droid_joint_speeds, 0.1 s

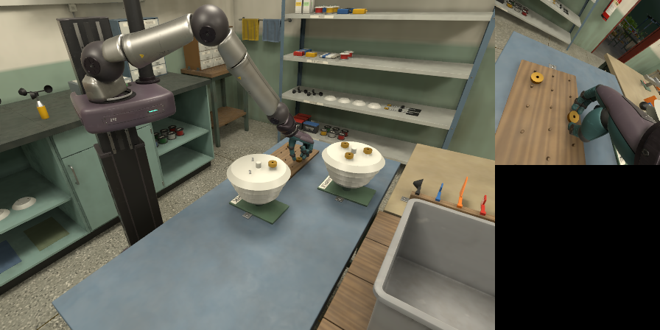R joints -45 75 20 74 21 1 -54, 349 565 34, 0 0 -100, 19 98 0, 25, tips 15 26 124, 24 67 125, 7 65 126, -10 40 66, -21 39 59. Torso joints 832. Base. Camera 1017 -152 577, -70 49 -51, 59 81 -3

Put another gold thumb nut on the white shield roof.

[0.01, 0.01, 0.01, 0.00, -0.01, 0.00, 0.00, 0.81, 0.000, 0.010, 0.000, 0.000, -0.013, 0.000, 0.000, 0.000, 0.000, 0.000, 0.000, 0.000, 0.000, 0.000, 0.000, 0.000, 0.000, 0.000, 0.00]
